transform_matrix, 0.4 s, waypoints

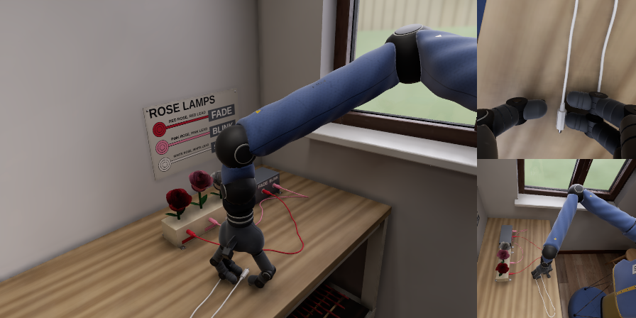R 694 -18 6, 2 0 -100, 81 59 2, 23, tips 0 -24 159, 15 22 161, -15 22 160. Base. Camera 126 243 583, 84 -39 -37, -44 -89 -6
matrix: -0.587 0.809 0.024 0.694 0.809 0.587 -0.005 -0.018 -0.018 0.017 -1.000 0.006; gripper: 0.023; thumb: 0.000 -0.024 0.159; index: 0.015 0.022 0.161; middle: -0.015 0.022 0.160
base: 0.000 0.000 0.000

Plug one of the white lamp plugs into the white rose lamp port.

matrix: -0.587 0.809 0.022 0.686 0.810 0.587 -0.005 -0.024 -0.017 0.015 -1.000 -0.001; gripper: 0.024; index: 0.015 0.022 0.160
